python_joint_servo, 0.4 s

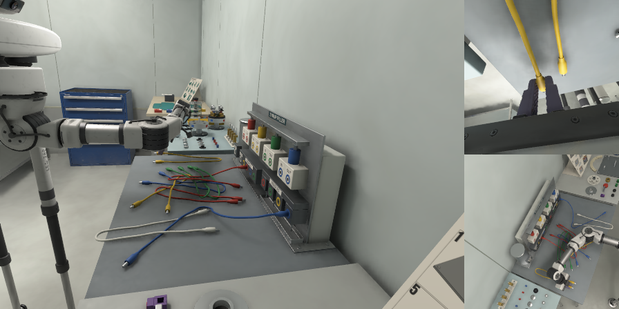R joints -13 87 -84 86 113 -99 -95, 471 443 845, -41 -14 -90, 30 -95 1, 13. Torso joints 547. Base. Camera 926 -680 1240, -10 94 -32, 99 13 5
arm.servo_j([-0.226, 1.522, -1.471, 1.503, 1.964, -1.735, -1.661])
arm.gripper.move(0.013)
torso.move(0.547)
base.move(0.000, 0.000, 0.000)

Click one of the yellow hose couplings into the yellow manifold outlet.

arm.servo_j([-0.100, 1.573, -1.422, 1.539, 2.016, -1.668, -1.399])
arm.gripper.move(0.000)
torso.move(0.544)
